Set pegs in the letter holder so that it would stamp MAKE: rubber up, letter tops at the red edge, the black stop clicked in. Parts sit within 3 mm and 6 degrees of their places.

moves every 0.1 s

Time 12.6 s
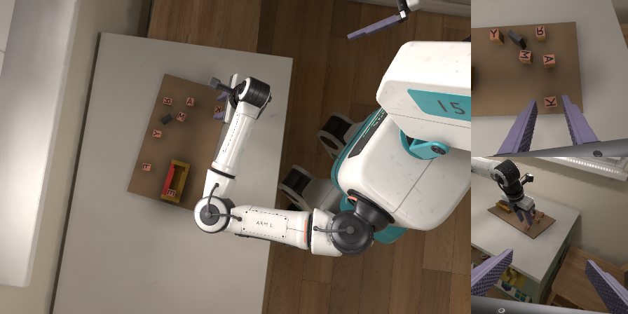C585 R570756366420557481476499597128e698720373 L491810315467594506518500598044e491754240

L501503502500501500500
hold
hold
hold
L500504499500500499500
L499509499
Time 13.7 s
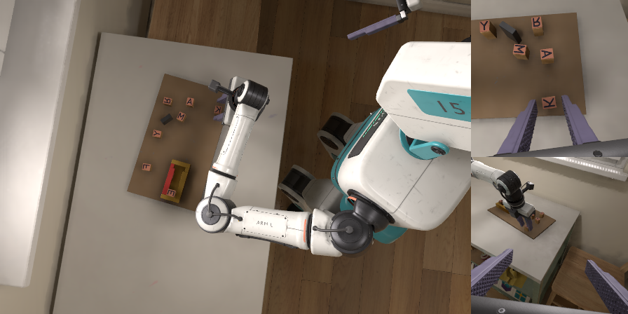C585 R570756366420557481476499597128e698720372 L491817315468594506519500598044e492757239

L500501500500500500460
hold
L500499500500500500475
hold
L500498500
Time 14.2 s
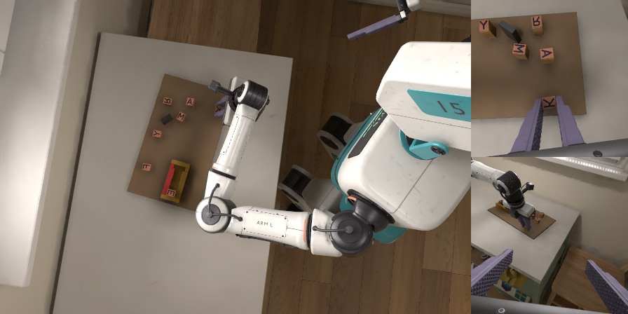C585 R570756366420557481476499597128e698720372 L491818315468594506519500598023e492757239

L500489500
L500479499500499500500
L497470495500496499500
L493468489500492500500e494481497
L487477478500483500500e492474489
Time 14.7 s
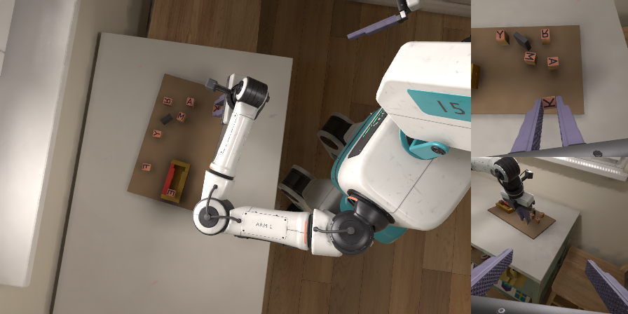C585 R570756366420557481476499597128e698720373 L490806313467594505513499599023e490751239

L482489467499475500500e493475483
L477496459499470500500e495479478
L475499456499467500500e496481474
L474500455500466500500e498483474
L474500455499466500500
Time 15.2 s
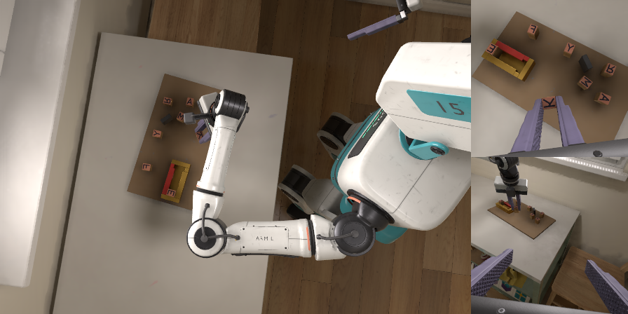C585 R570756366420557481476499597128e698721373 L477803291470594486457500590023e487740226

L474500455499466500500
L474500455500466500500
L474500455500467500500
L475501458499468500500
L480504465499474500500
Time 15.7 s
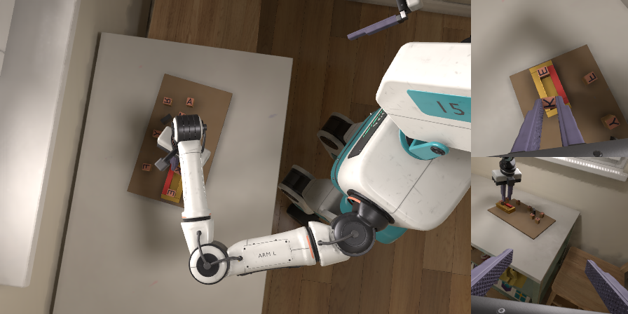C585 R570756366420557481476499597128e698721373 L463803266486594470411501546023e489739213

L485507473500481500500
L492508485500489501500
L497507495
L499504500
L500501501500500500500
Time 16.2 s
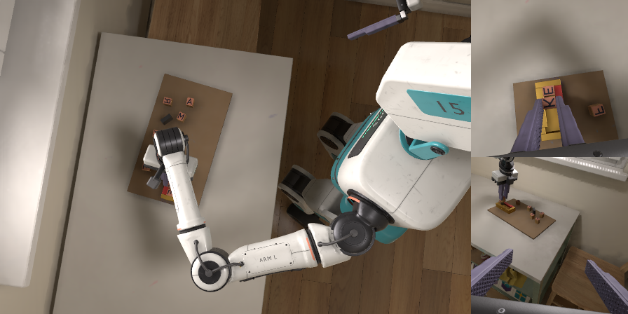C585 R570756366420557481476499597128e698721373 L459806259491594468404500528023e490740210

L500500500
hold
L500501500
L500503500
L500507500499500500500
L500510499
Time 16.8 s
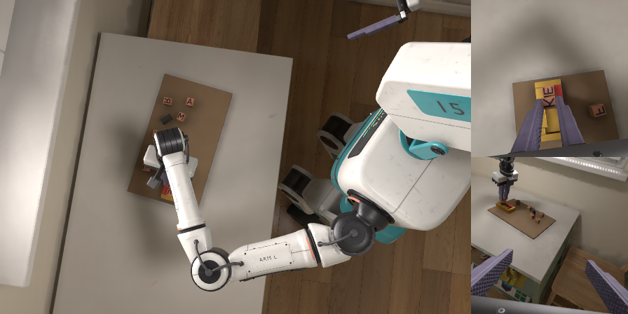C585 R570756366420557481476499597128e698721373 L459808259491594467404501528023e490741210

L500512499
L500512499
L500512499
L499510499
L499507499
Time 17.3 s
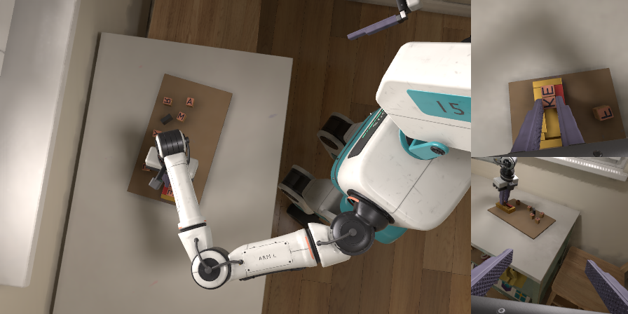C585 R570756366420557481476499597128e698721373 L458814258491594467404501528023e490743210

L500503500
L500501500
hold
hold
L500501500500500500511
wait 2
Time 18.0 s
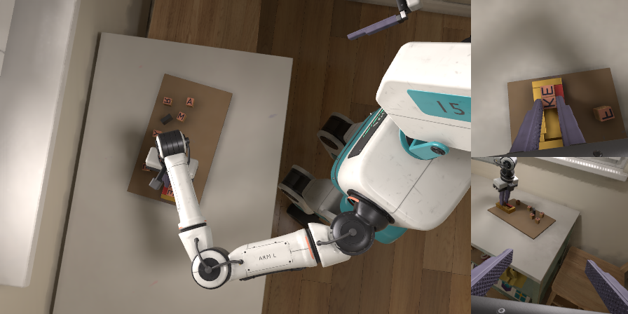C585 R570756366420557481476499597128e698721373 L458815258491594467404501528024e490743210

hold
L500495500
L500487500
L501481504500502500510
L502479510500507500500
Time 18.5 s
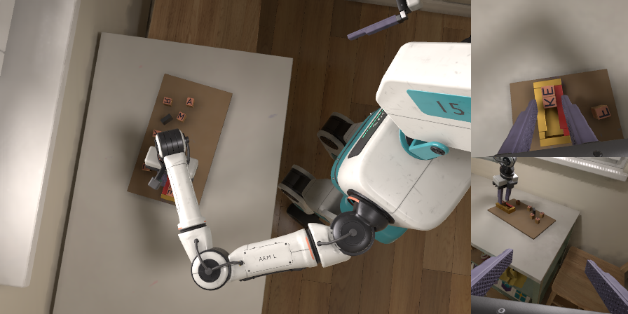C585 R570756366420557481476499597128e698721373 L459810259491594467404501529044e490742210

L504483520500514500500
L506492532500522500500
L507498541499528500500
L508500545499531501500
L508500547500532501500
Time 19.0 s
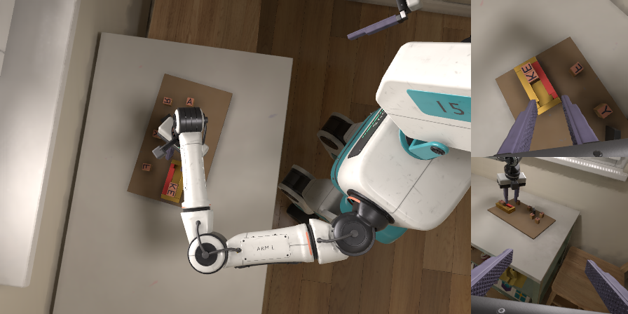C585 R570756366420557481476499597128e698721373 L462806277477594474426501567044e488741221

L508500548500532500500
L508500548500532500500
L509500548500533500500
L509500547501533501500
L508501547501532501500
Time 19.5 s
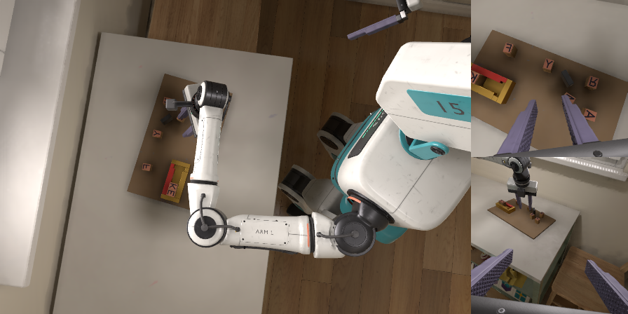C585 R570756366420557481476499597128e698721373 L467806303465594492479501598044e488740234

L508503544500530500500
L507508538500526500500
L505511527501519500500
L503510515501510500500
L501507506501504500500
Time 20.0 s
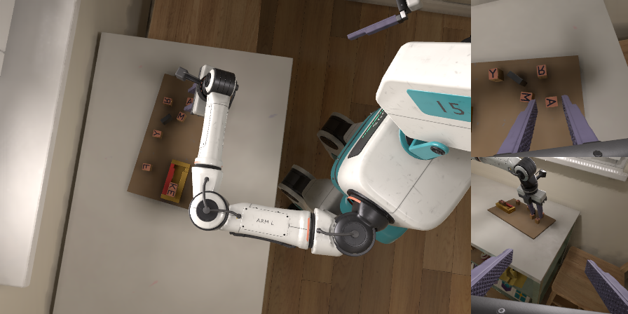C585 R570756366420557481476499597128e698721373 L470810321465593507521501598044e489742242

hold
hold
hold
L500504500
L499508500
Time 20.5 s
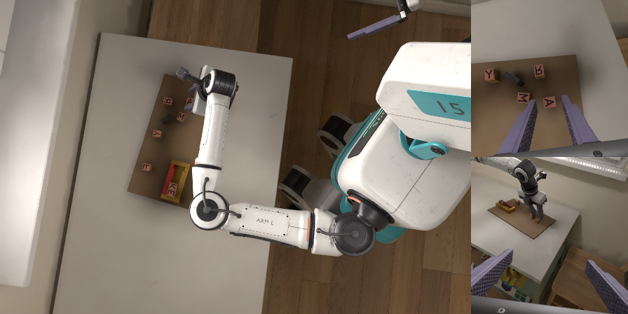C585 R570756366420557481476499597128e698721373 L470811321465593508522500598044e489742242

L499512500
L500514500
L500512500
L500508499500500500460
L500504499500500500460
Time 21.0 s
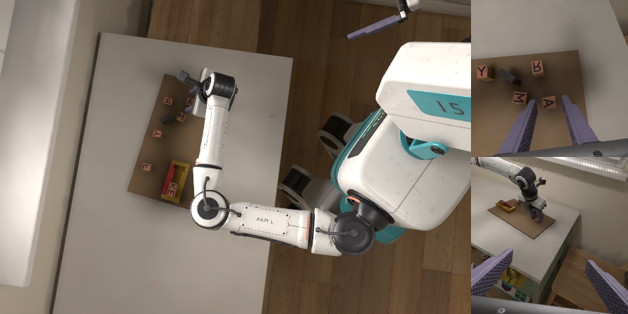C585 R570756366420557481476499597128e698721373 L470817321465593508522500598044e489745242

L500501500500500500460
hold
hold
L500499500500500500473
L500498500
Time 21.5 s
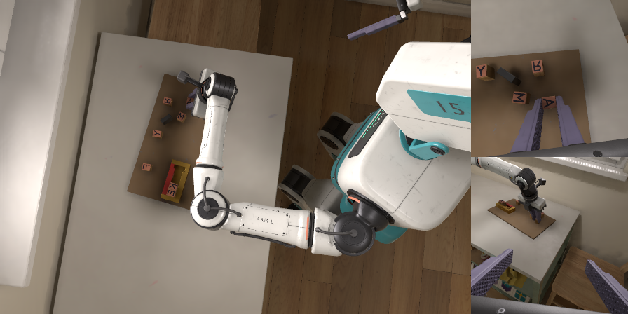C585 R570756366420557481476499597128e698721373 L470818321465593508522500598023e489745242

L500490500
L500480499
L499472496500497500500
L498469491500493500500
L497476479500484500500
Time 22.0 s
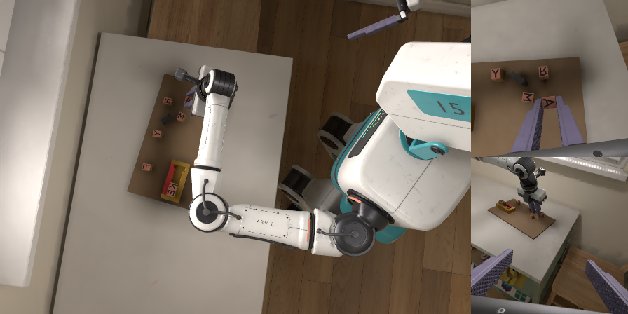C585 R570756366420557481476499597128e698721373 L470806319465593506517500599023e488740240

L495487467500475500500
L493495459500469500500
L492498455499466500500
L492500452499464500500
L492501452499464500500
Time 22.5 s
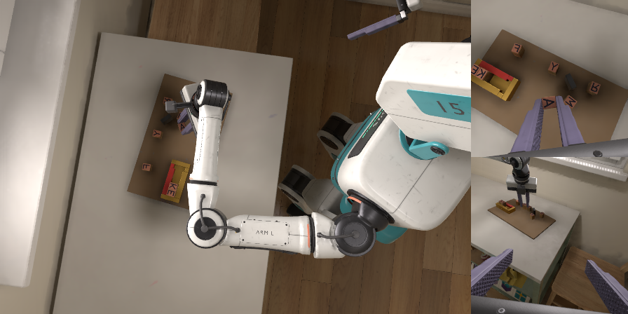C585 R570756366420557481476499597128e698721373 L466802297467593486459500591023e487739232

L492501452500464499500
L492500452500464499500e500492479
L492500453499465500500e501490478
L492500456499467500500e502495479
L494504465500473500500
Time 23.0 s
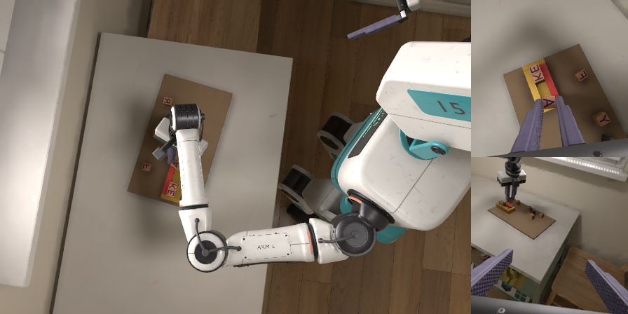C585 R570756366420557481476499597128e698720373 L461803271484593468411501546023e488737219

L495507475500480500500
L498508486500490500500
L499507495500497500500
hold
hold
